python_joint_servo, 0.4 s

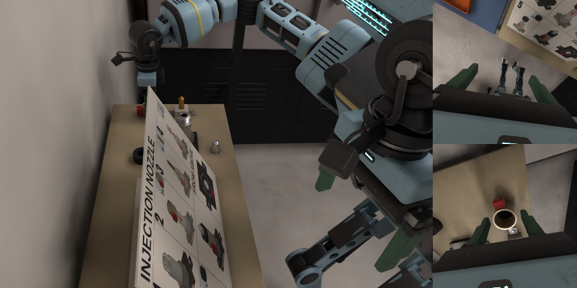R joints -22 115 39 85 -73 76 -154, 510 -519 41, -1 0 -100, -26 -96 0, 66. L joints 158 39 -86 105 127 -107 73, 397 171 311, 0 0 -100, 0 -100 0, 110. Torso joints 358. Base. Camera 663 355 636, -30 -70 -64, -94 34 7
right.servo_j([-0.387, 2.004, 0.684, 1.479, -1.279, 1.331, -2.686])
right.gripper.move(0.066)
left.servo_j([2.757, 0.685, -1.497, 1.840, 2.214, -1.875, 1.278])
left.gripper.move(0.110)
torso.move(0.358)
base.move(0.000, 0.000, 0.000)

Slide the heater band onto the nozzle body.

right.servo_j([-0.444, 1.996, 0.709, 1.480, -1.301, 1.298, -2.681])
